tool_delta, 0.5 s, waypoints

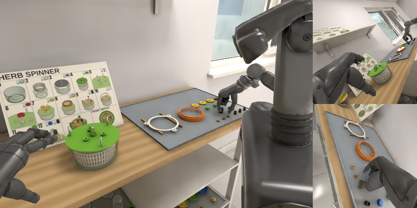R 340 417 888, 0 100 0, -97 0 24, 15, tips 15 26 125, 15 68 126, 6 43 74, -10 40 66, -21 39 60. L -223 286 323, 12 64 76, -10 77 -64, 96, tips 15 12 123, 21 -106 124, 4 -106 125, -13 -107 122, -28 -104 102. Base. Camera 467, 1 40 92, 100 -2 0

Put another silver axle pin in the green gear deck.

R502502502500500500499t500502500i500498500m500500500r500500500l500500500 L500500500500500500500 B500500500
